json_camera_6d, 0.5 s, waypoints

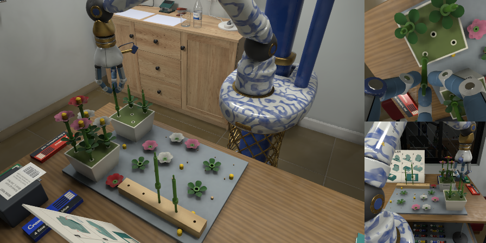R -228 -112 886, 0 80 60, 8 60 -80, 11, tips 0 -14 146, 11 6 147, -12 6 146. Base. Camera 1426, -1 -80 -60
{"arm": {"position": [-0.228, -0.112, 0.886], "rotation": [0.997, -0.044, 0.062, 0.076, 0.597, -0.798], "gripper": 0.011, "thumb": [0.000, -0.014, 0.146], "index": [0.011, 0.006, 0.147], "middle": [-0.012, 0.006, 0.146]}, "base": [0.000, 0.000, 0.000]}

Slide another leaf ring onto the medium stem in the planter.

{"arm": {"position": [-0.227, -0.135, 0.868], "rotation": [0.997, -0.044, 0.062, 0.076, 0.597, -0.798], "gripper": 0.066, "thumb": [0.000, -0.042, 0.146], "index": [0.036, 0.021, 0.147], "middle": [-0.036, 0.021, 0.146]}, "base": [0.000, 0.000, 0.000]}
